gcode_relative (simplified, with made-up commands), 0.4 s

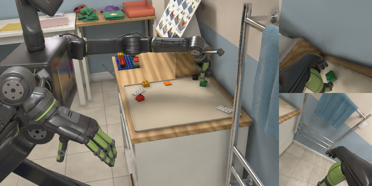R 242 -441 242, 0 0 -100, 100 0 0, 96, tips 15 -12 123, 21 106 124, 4 106 125, -13 107 122, -28 104 102. L 672 338 50, 0 1 -100, -45 -89 -1, 47, tips 15 -16 124, 24 -78 125, 7 -77 125, -10 -40 66, -21 -39 59. Base. Camera 391 -976 679, -3 88 -47, 100 0 -6

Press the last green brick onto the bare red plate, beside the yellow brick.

T2 G91 G1 X-1.2 Y0.9 Z0.1 A0.0 B0.0 C0.0 S47.1
